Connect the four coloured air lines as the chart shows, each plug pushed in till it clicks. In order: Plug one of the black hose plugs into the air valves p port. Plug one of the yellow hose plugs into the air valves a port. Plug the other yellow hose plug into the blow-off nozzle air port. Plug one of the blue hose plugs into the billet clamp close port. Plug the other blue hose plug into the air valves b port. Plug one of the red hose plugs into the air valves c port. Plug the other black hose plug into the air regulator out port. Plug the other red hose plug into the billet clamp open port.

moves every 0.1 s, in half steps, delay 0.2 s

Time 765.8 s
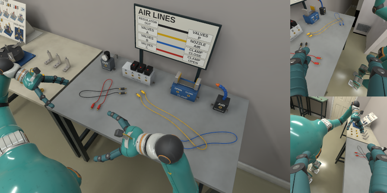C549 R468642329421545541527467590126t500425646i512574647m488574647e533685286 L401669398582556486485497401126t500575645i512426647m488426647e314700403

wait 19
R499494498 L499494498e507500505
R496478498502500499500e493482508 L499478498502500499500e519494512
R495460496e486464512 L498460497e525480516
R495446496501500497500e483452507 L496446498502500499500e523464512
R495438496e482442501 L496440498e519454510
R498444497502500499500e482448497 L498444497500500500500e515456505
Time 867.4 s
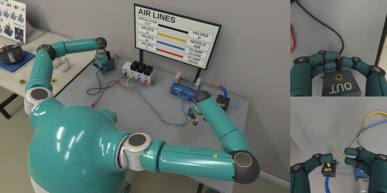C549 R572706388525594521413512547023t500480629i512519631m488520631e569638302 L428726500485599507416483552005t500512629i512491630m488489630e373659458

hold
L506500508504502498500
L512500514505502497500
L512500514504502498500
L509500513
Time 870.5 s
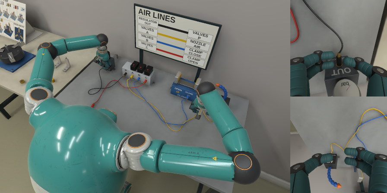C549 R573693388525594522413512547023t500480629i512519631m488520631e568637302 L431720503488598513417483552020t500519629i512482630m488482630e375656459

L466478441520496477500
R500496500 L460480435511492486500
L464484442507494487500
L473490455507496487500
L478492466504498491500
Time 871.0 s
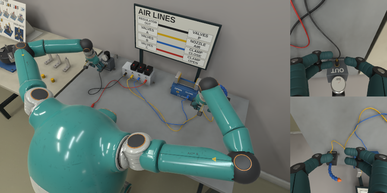C549 R573688389524595522413512548023t500480629i512519631m488520631e568636302 L423713489505595529412490546022t500520629i512481630m488481631e351650450

L486494476503500496500
L494496488
L498498496
hold
hold
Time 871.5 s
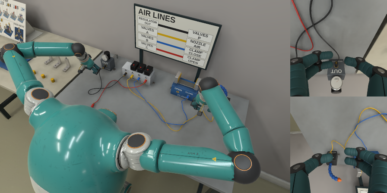C549 R573688389524595522413512548023t500480629i512519631m488520631e568636302 L419711483510594533411494545022t500520629i512481630m488481631e342647443

L500500500
hold
B500497500
B500493500
B501487500
B501482500
R504502500 B501477500
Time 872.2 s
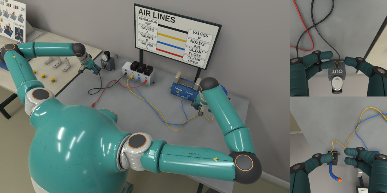C549 R575688388525594522413512548023t500480629i512519631m488520631e569636301 L420711482510594533411494545022t500520629i512481630m488481631e343647442

B501474500
B502470500
B502467500
B502465500
B502464500
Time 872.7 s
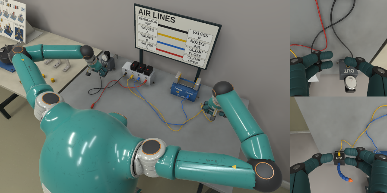C549 R587688382525594522413512548023t500480629i512519631m488520631e581636296 L433711476510594533411494545022t500520629i512481630m488481631e354647437

B502463500
B502463500
B502464500
B502466500
B502468500
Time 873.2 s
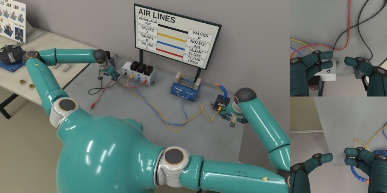C549 R606688374525595522413512548023t500480629i512519631m488520631e599636288 L451711468510594533411494545022t500520629i512481630m488481631e372647429

B501471500
B501475500
B501479500
B501483500
B501488500
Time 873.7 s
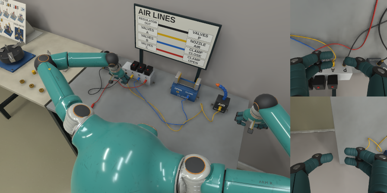C549 R620688368524595522413512548023t500480629i512519631m488520631e614636281 L466711461510594533411493545022t500520629i512481630m488481631e387647422

B501494500
hold
hold
hold
hold
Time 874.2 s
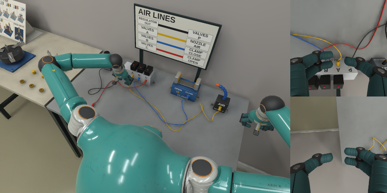C549 R624688366524595522413512548023t500480629i512519631m488520631e619636279 L470711460510594533411494545022t500520629i512481630m488481631e393647420

hold
L486500489
L470500480499498498500
L464500473497482495500
L466502472496464488500
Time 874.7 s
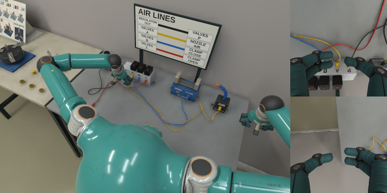C549 R624688366524595522413512548023t500480629i512519631m488520631e619636279 L467711459510594533411494545022t500520629i512481630m488481631e391647419

L467504474495450485500
L465502475493444481500
L465504475493440481500
L468504476494440483500
L470504477492440484500
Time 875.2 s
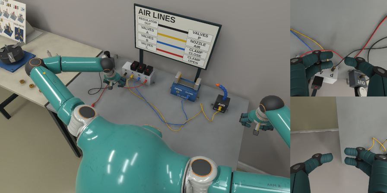C549 R624688366524595522413512547023t500480629i512519631m488520631e619636279 L458711452509594533400507507022t500520629i512481630m488481631e383643411

L471502479492438484500
L471502479494438483500
L471504479495440485500
L471504479495440485500
L472504480496438484500
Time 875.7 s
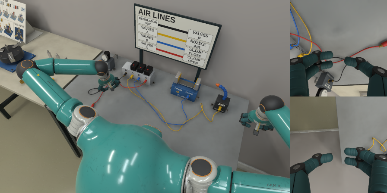C549 R624688366524595522413512548023t500480629i512519631m488520631e619636279 L450712446505595531415520452022t500520629i512481630m488481631e378640405

L472506480496438484500
L475506481496438484500
L475506481494438483500
L475506481492440484500
L473506482490440485500
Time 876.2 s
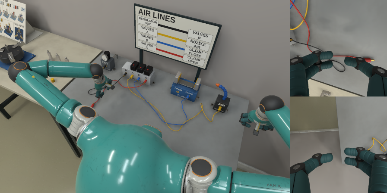C549 R624688366524595522413512548023t500480629i512519631m488520631e619636279 L442714440502596529459527413022t500520629i512481630m488481631e375637398

L476506483489438488500
L477506485489438488500
L477506485489438488500
L476506483490438489500
L476508483491438491500e492500484
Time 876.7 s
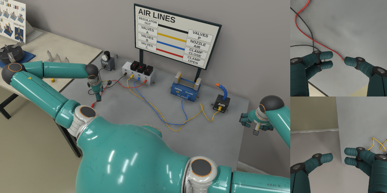C549 R624688366524595522413512548023t500480629i512519631m488520631e619636279 L436715435500598520516520403022t500520629i512481630m488481631e373634393

L477510485493438490500
L478510487494438492500
L477512485495438494500
L478512484496438493500
L479514486498442492500
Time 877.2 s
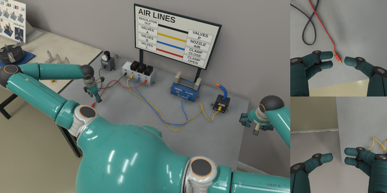C549 R624688366524595522413512548023t500480629i512519631m488520631e619636279 L429718431498599512568510428022t500520629i512481630m488481631e371633388

L483516488499448494500
L487514491500454496500
L487514493501464497500
L491518496501478497500
L494520496
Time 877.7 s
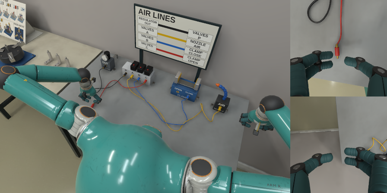C549 R624688366524595522413512548023t500480629i512519631m488520631e619636279 L425722428498599511595505468022t500520629i512481630m488481631e370631384

L496514497
hold
hold
hold
L501516511493500499500
L501532520486498498500
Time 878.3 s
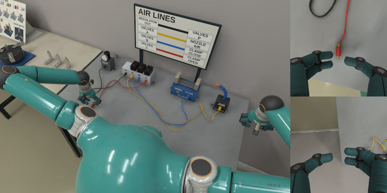C549 R624688366525595522413512548023t500480629i512519631m488520631e619636279 L423725427498599511597504475022t500520629i512481630m488481631e370631384

L501538520486498498500
L501536515488500499500
L502528508493500499500
L501520502
L500516500
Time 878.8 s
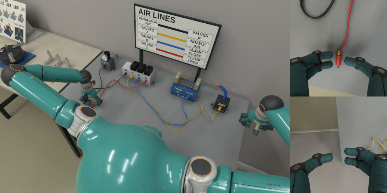C549 R624688366524595522413512547023t500480629i512519631m488520631e619636279 L424732431499600501597501475022t500520629i512481630m488481631e372635392

L500512500
L500506500
L500506500t500500501
Lt500495501i500504501m500504501
hold
Li500504501m500504501
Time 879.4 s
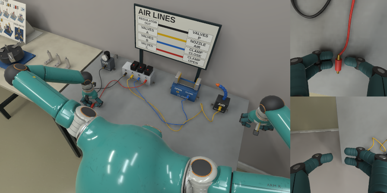C549 R624688366524594522413512548023t500480629i512519631m488520631e619636279 L424735431499600500597501475022t500520629i512481630m488481630e373637395

Lt500497500i500505500m500505500
Li500505500
Lt500498501m500504501
Lt500503501i500504501m500499501
Li500501501
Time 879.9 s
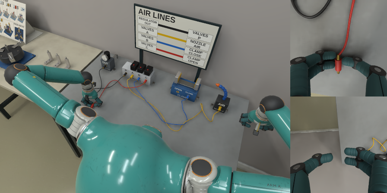C549 R624688366524595522413512548023t500480629i512519631m488520631e619636279 L424735431499600500597501475011t500515629i512487630m488486630e373637395

Lt500500499i500501500m500501500
Lt500497499i500501499m500502499
Lt500495498i500502499m500503499
hold
Lt500496499
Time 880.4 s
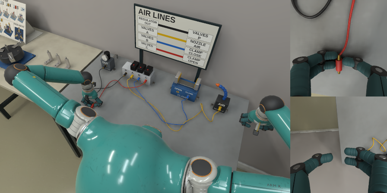C549 R624688366524595522413512548023t500480629i512519631m488520631e619636279 L424735431499600500597501475010t500515628i512490630m488487630e373637395

Li500503499m500504499
hold
L502502499t500495498i500504499m500505499
L502494499t500489494i500509496m500509496
L502484499t500484490i500513493m500514493
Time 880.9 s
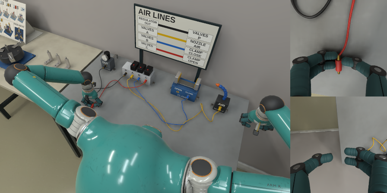C549 R624688366524594522413512548023t500480629i512519631m488520631e619636279 L424735431499600500597501475008t500514628i512490629m488488629e373637395

L500472500t500484490i500513492
L502464499500502500500m500514492
L513462500500508500500i500513492
L528462502502518499500t500484490
L542468499503536501500
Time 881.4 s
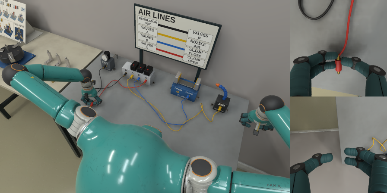C549 R624688366525594522413512548023t500480629i512519631m488520631e619636279 L424730431500600500597500475005t500512628i512491629m488488630e372635392

L551476499505552502500
L558482500505560502500
L561484501505562502500
L565486501507562501500
L565490501510562502500
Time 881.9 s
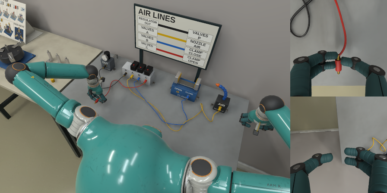C549 R624688366525594522413512548023t500480629i512519631m488520631e619636279 L435722431499600504581503442005t500512628i512491629m488488630e374637396

L567492500510562502500
L567492500512562501500e534518545
L567494500514562502500e536514545
L567494500515560504500
L567498500515560504500
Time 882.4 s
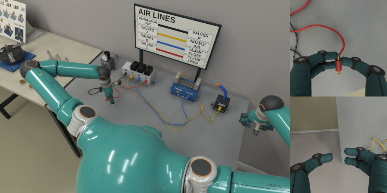C549 R624688366525595522413512548023t500480629i512519631m488520631e619636279 L453720431503599512536510407005t500512628i512491629m488488630e381643409

L568496502517560503500
L567496500519560502500
L569498499517560503500
L570500501513560504500
L571500502511560508500
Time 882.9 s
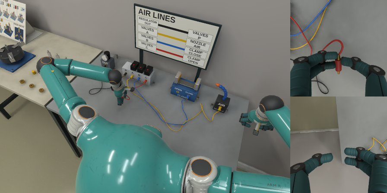C549 R624688366525595522413512548023t500480629i512519631m488520631e619636279 L471718431510597524480526405005t500512628i512491629m488488630e392648420

L573500503510560511500e564510537
L573500503510560511500
L573500503509560509500
L572502501509560509500
L573502503506560508500
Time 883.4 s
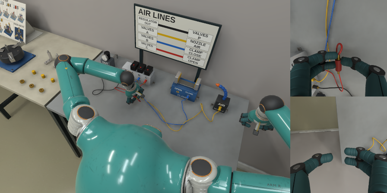C549 R624688366525594522413512548023t500480629i512519631m488520631e619636279 L491718432517595526431531434005t500512628i512491629m488488630e408652430

L574504505505560509500
L575504507504562507500
L577504506500562504500
L576506509497560504500
L576508509497560504500
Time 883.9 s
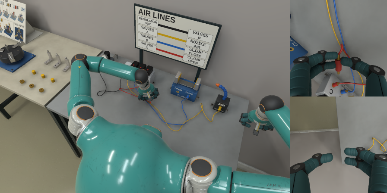C549 R624688366525595522413512548023t500480629i512519631m488520631e619636279 L511719433523595519405526484005t500512628i512491629m488488630e425656436

L577510510496560502500
L578512512493558499500
L573514512490550498500
L570516514488540499500
L562518516488524499500e568518493
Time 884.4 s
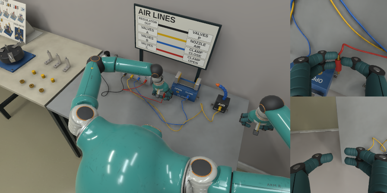C549 R624688366525594522413512548023t500480629i512519631m488520631e619636279 L532721435526596501410525535005t500512628i512491629m488488630e442660437

L551520517488508499500
L534518514493502499500
L520516512497500499500
L509510509
hold
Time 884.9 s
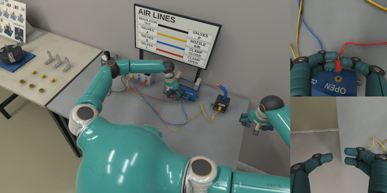C549 R624688366525595522413512548023t500480629i512519631m488520631e619636279 L547726438526596485418530549005t500512628i512491629m488488630e458666435

L500500500
hold
hold
L503498510
L505498518
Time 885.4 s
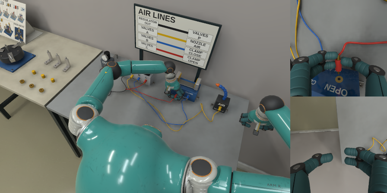C549 R624688366525594522413512548023t500480629i512519631m488520631e619636279 L548727439526595485418530549005t500512628i512491629m488488630e460667435

L506498517
L506500512
L506498512
L507498514
L505498515503500501500
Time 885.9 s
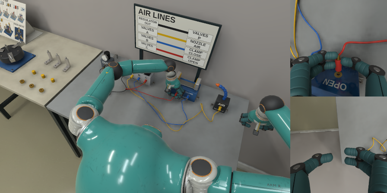C549 R624688366525595522413512548023t500480629i512519631m488520631e619636279 L549727443526595485418530549005t500512628i512491629m488488630e462667434

L506498517
L508498521
L508498521500500500500
L507496523
L508498525
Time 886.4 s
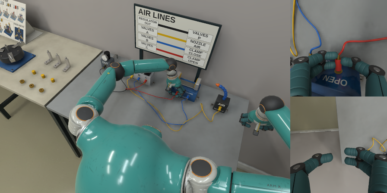C549 R624688366525594522413512548023t500480629i512519631m488520631e619636279 L550727445525596485418529550005t500512628i512491629m488488630e464667433

L506498521
hold
L502498513
L500500504
L498500501
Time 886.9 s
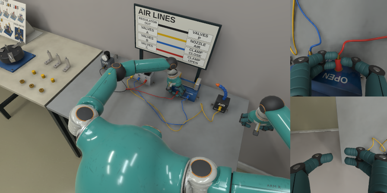C549 R624688366525594522413512548023t500480629i512519631m488520631e619636279 L551727446525596485418529550005t500512628i512490630m488488630e466667433

L499500498
L498502496
L497502495
hold
hold
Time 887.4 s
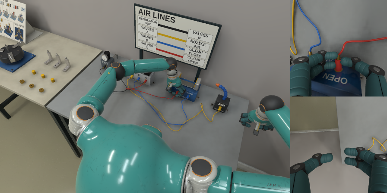C549 R624688366525595522413512548023t500480629i512519631m488520631e619636279 L551727445525596486418529549005t500512628i512490630m488488630e464667433

hold
Lt500486491i500512493m500513493
Lt500495496i500504497m500505497
Lt500505501i500494500m500496500
Lt500509502i500490501m500493500
Lt500509502i500490501m500493500
Li500493501m500494501
Lt500502500i500498500m500498500
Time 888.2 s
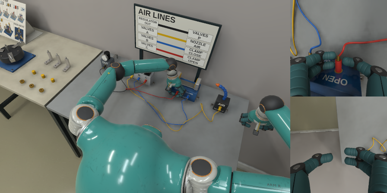C549 R624688366524595522413512548023t500480629i512519631m488520631e619636279 L551727445525596485418529549016t500517629i512485630m488484630e464667433

hold
L496490500
L491472500t500499500
L478460500502500499500e471472510
L462460499506498499500
L442466500517496498500
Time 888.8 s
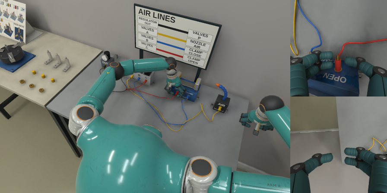C549 R624688366524595522413512548023t500480629i512519631m488520631e619636279 L550725445525596486418529550023t500521630i512481630m488480630e463666434

L427470501530496498500
L416476502538494501500
L410478503539492503500
L404482506534494505500
L399484508526494507500e416466489
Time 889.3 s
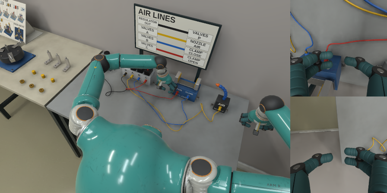C549 R624688366524595522413512547023t500480629i512519631m488520631e619636279 L533716446527596507416519552022t500520630i512481630m488480630e443657437

L395486510517494507500
L393484514508496507500
L391486515503496510500
L393488514502496513500
L393488514502496513500
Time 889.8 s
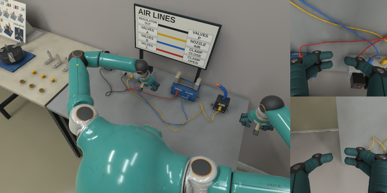C549 R624688366524595522413512547023t500480629i512519631m488520631e619636279 L506711449521593529413504550022t500520630i512481630m488480630e419649434

L393488514501496515500
L390488513501496515500
L391488515502496513500
L395488515503496510500
L403488513502496508500
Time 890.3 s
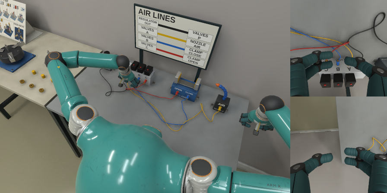C549 R624688366524595522413512548023t500480629i512519631m488520631e619636279 L476708453509594532412493546022t500520630i512481630m488480630e398644423

L418490510
L430490508
L445492507
L461494506
L477498503
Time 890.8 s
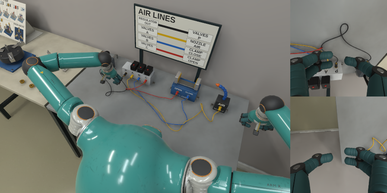C549 R624688366524595522413512548023t500480629i512519631m488520631e619636279 L452705456504594533411488544022t500520630i512481630m488480630e382639408

L491498500
hold
L500500500
hold
hold
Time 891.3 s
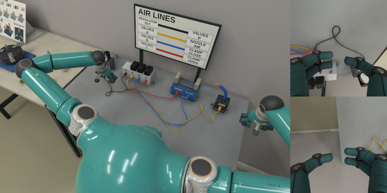C549 R624688366524595522413512548023t500480629i512519631m488520631e619636279 L446704457504594533411488544022t500520630i512481630m488480630e378638404

hold
hold
hold
hold
hold
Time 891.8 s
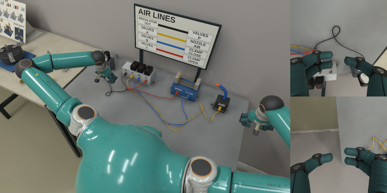C549 R624688366525595522413512548023t500480629i512519631m488520631e619636279 L446704457503594533411488544022t500520630i512481630m488480630e378638404

hold
hold
hold
hold
hold
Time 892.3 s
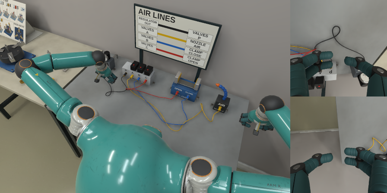C549 R624688366525595522413512548023t500480629i512519631m488520631e619636279 L446704457503594533411488544022t500520630i512481630m488480630e378638404

done
